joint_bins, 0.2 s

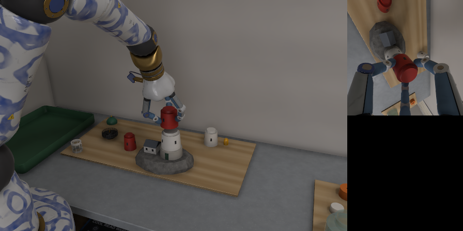R joints 80 26 70 114 -38 38 53, 510 -173 168, 37 -8 -92, 66 -67 33, 45, tips 0 -31 146, 25 15 146, -27 15 146. Torso joints 479. Base. Camera -252 -512 571, 83 35 -44, 38 -92 -2

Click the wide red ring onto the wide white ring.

129 130 126 130 125 125 128 53 128 128 128 129 128 129 128 128 128 128 128 128 128
